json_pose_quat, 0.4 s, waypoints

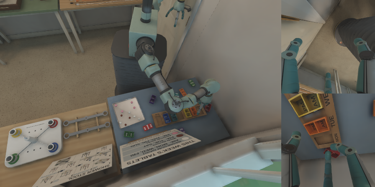R 535 -384 79, 21 -11 -97, 44 90 0, 62, tips 0 -85 146, 13 8 147, -14 8 147. L 278 302 295, -1 0 -100, 0 -100 0, 142, tips 0 82 147, 71 -41 147, -71 -41 147. Base. Camera 37 -822 959, 2 47 -88, 99 10 7
{"right": {"position": [0.535, -0.384, 0.079], "rotation": [0.114, 0.226, 0.967, -0.028], "gripper": 0.062, "thumb": [0.000, -0.085, 0.146], "index": [0.013, 0.008, 0.147], "middle": [-0.014, 0.008, 0.147]}, "left": {"position": [0.278, 0.302, 0.295], "rotation": [0.001, -1.000, 0.000, 0.003], "gripper": 0.142, "thumb": [0.000, 0.082, 0.147], "index": [0.071, -0.041, 0.147], "middle": [-0.071, -0.041, 0.147]}, "base": [0.000, 0.000, 0.000]}

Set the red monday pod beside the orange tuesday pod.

{"right": {"position": [0.532, -0.383, 0.082], "rotation": [0.116, 0.227, 0.967, -0.028], "thumb": [0.000, -0.086, 0.145]}, "left": {"position": [0.274, 0.303, 0.295], "rotation": [0.000, -1.000, 0.000, 0.001]}, "base": [0.041, -0.004, 0.049]}
